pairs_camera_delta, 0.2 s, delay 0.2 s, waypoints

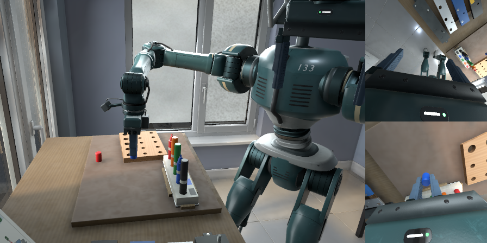R -152 88 865, -6 94 33, -8 -34 94, 20. L 202 -51 425, -4 94 34, -71 -27 65, 110. Base. Camera 509, 4 -94 -34

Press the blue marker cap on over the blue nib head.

R: position x=+82 y=-24 z=-40 rotation rx=+0.1 ry=+0.2 rz=-0.4 grip=-8 | L: position x=+0 y=+1 z=+0 | base forward=+0 left=+0 turn_left=+0.0
